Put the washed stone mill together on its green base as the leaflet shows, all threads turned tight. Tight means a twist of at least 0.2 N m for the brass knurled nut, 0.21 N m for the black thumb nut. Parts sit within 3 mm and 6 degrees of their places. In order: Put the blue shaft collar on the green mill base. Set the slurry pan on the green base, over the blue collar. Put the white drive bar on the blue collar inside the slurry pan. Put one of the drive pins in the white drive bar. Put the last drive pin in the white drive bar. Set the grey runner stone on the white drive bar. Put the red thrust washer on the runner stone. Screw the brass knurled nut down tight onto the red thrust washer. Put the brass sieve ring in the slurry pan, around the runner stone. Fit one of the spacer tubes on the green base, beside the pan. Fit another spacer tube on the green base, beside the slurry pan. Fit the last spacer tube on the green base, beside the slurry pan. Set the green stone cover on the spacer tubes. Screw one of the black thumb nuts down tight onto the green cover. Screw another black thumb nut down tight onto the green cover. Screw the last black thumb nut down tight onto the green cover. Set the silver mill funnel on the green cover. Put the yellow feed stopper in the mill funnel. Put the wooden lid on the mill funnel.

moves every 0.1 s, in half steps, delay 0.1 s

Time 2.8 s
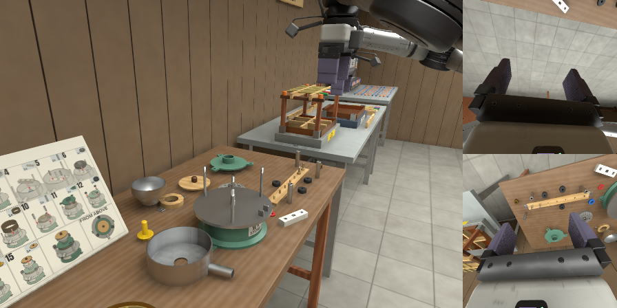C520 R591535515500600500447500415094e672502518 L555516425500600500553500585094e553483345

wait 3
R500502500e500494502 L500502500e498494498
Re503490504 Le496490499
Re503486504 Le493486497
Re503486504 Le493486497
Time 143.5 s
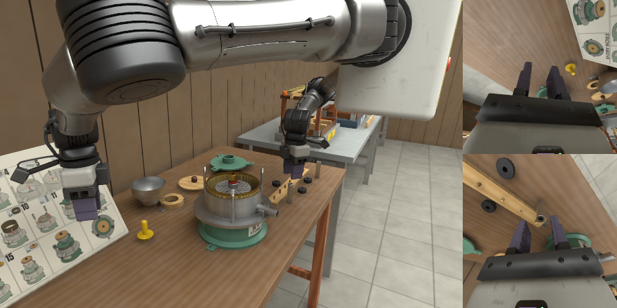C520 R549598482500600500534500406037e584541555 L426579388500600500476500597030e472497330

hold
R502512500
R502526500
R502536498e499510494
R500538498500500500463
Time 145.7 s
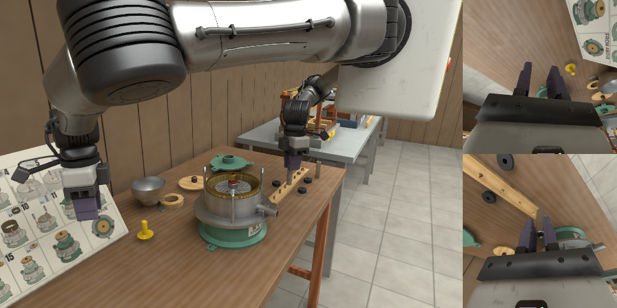C520 R546586478499600500537500407016e574536554 L426579388500600500476500597030e472497330

R456424456500494500500
R451430451500492500500
R446436446500490500500
R441444443500490500500
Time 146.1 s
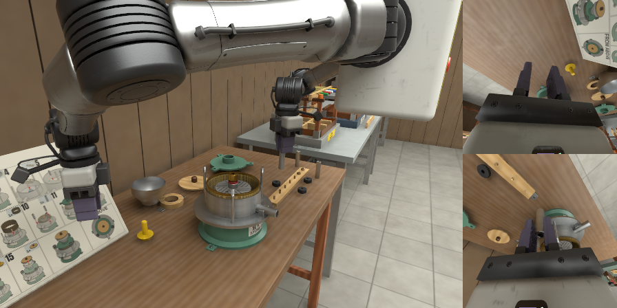C520 R536570469500600500542500409016e556531545 L426579388500600500476500597030e472497330

R444456444500490500500e420448451
R449468449500492500500e432446457
R462486465500494500500e459470468
R479500478
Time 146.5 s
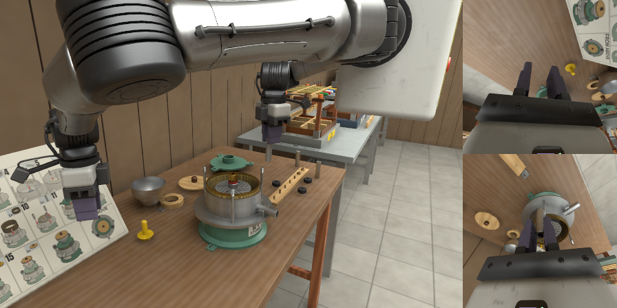C520 R524561457500600500548500412016e543522536 L426579388500600500476500597030e472497330

R490506490
R495506497
R498506500
hold
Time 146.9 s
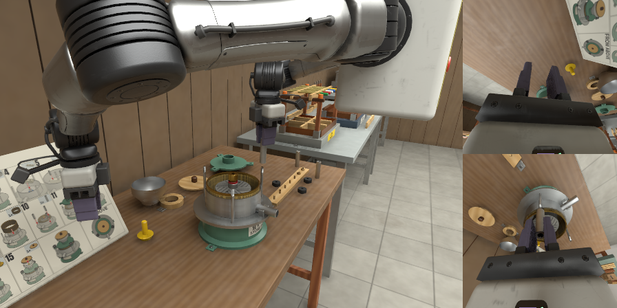C520 R522562455500600500548500412016e542523534 L426579388500600500476500597030e472497330

hold
hold
R500500500
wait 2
R500504500
R498508498500498500500
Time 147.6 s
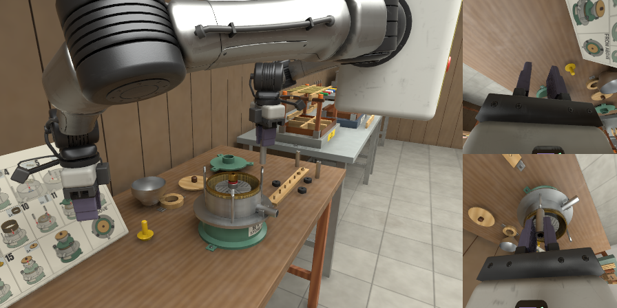C520 R522563455500600500548500412016e542523534 L426579388500600500476500597030e472497330

R498510498
R500512500
R500512500
R500510500
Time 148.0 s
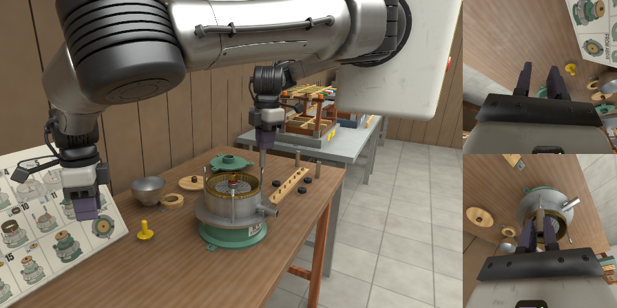C520 R522565455500600500549500413016e542524534 L426579388500600500476500597030e472497330

hold
hold
hold
R500514500
R500530500
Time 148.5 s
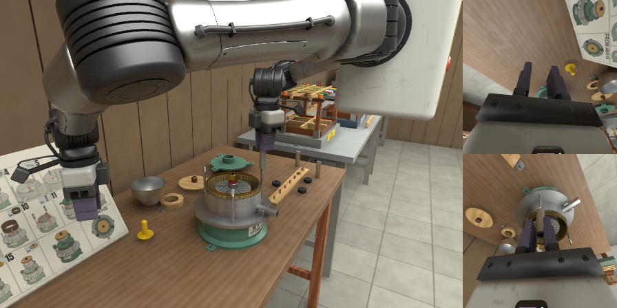C520 R522566455500600500549500413016e543525534 L426579388500600500476500597030e472497330

R500544500
R500550500
R500554500
R500554500
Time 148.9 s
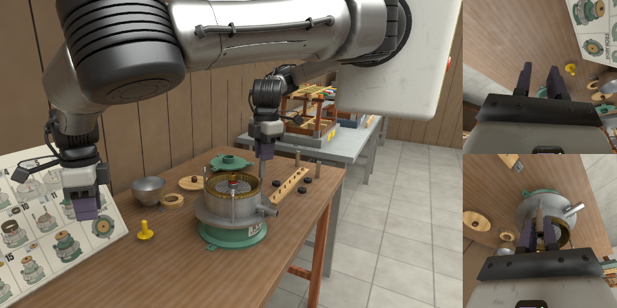C520 R522576455500600500549500413016e545531533 L426579388500600500476500597030e472497330

R502552500
R500548500
R500538500
R500524500
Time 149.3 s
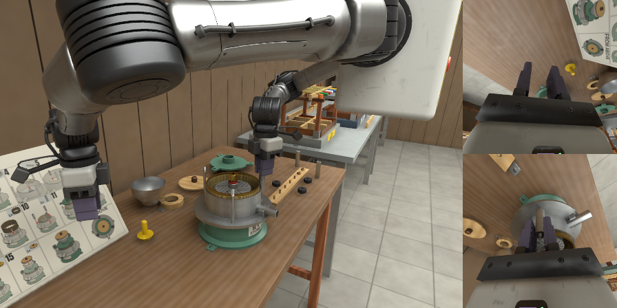C520 R522587455500600500549500413016e548536532 L426579388500600500476500597030e472497330

R500512500
hold
hold
R500500500500500500512
hold
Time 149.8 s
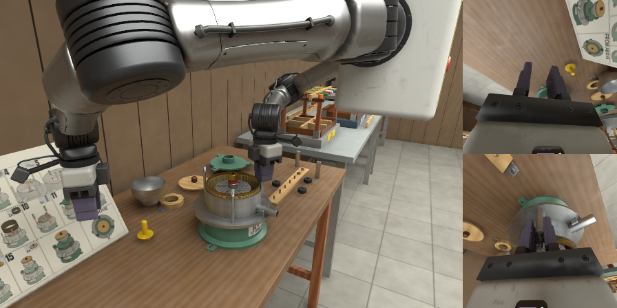C520 R522589455500600500549500413016e548536532 L426579388500600500476500597030e472497330

hold
hold
hold
hold
hold
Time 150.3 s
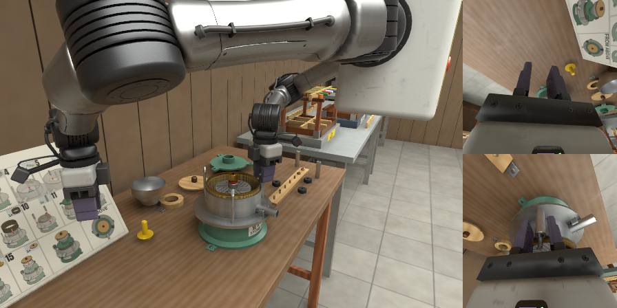C520 R522589455500600500549500413028e548536532 L426579388500600500476500597030e472497330

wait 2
R500498500
R500484500
R500466500500500500510
R500448502
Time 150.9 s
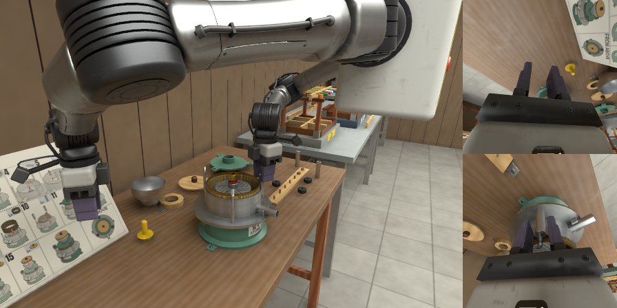C520 R522587455500600500549500413028e547535533 L426579388500600500476500597030e472497330

R501440506500502500500
R506450527500508500500e502470528
R515468552500516500500e524476548
R527486580500524500500
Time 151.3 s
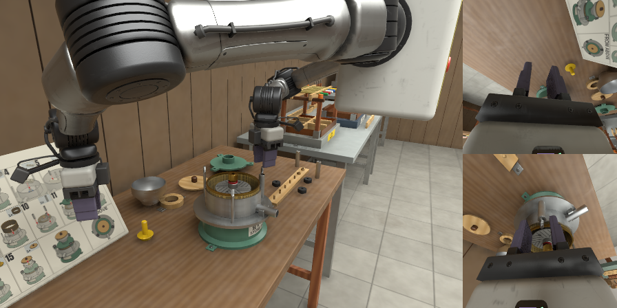C520 R523576459499600500545500411038e548529539 L426579388500600500476500597030e472497330

R538500596500528498500
R546510603500532498500
R551514600500534500500
R555516597502532500500
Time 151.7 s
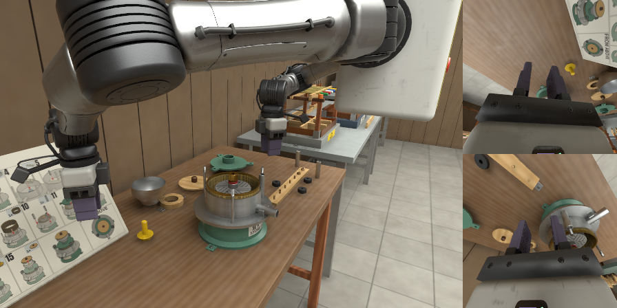C520 R531576479500600499525499403038e568528556 L426579388500600500476500597030e472497330

R558520594502532500500
R562522591500534500500e619482553
R565524589500534500500e622476546
R569526586500532500500
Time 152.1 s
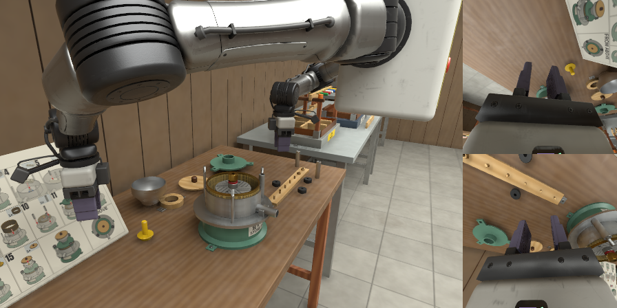C520 R544580499500600500500500400038e594524567 L426579388500600500476500597030e472497330

R572528581500532500500
R575528578500532500500
R579530576500532500500
R582532571500532500500
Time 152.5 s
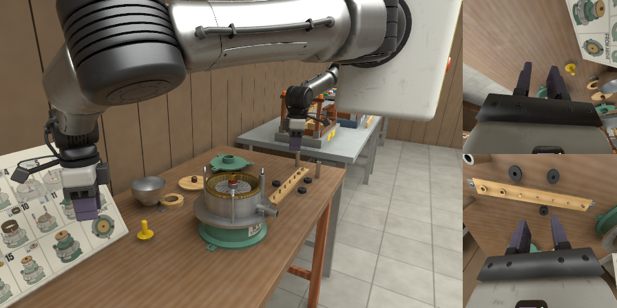C520 R560586517499600499476499403038e621518571 L426579388500600500476500597030e472497330

R583534567500530500500
R582536561502528500500
R576536550502526500500
R554528534500518500500
